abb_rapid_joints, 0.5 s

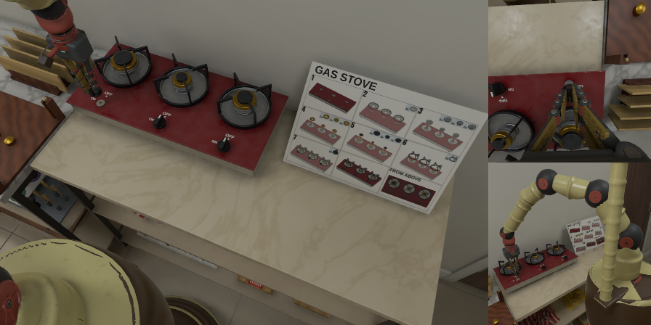R joints -32 38 31 70 1 41 32, 600 354 1005, 0 0 -100, 2 100 0, 11. Torso joints 421. Base. Camera 111 -328 1790, 46 20 -87, 38 -92 -1
MoveAbsJ [-31.7,37.7,30.9,70.3,0.5,40.8,32.4], vmax, fine, tool0;
g_MoveTo 10.7;
Set_torso [421.0];
Set_base [0.0,0.0,0.0];

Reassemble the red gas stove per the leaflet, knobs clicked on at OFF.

MoveAbsJ [-31.8,40.3,31.9,69.3,0.5,38.2,32.5], vmax, fine, tool0;
g_MoveTo 0.0;
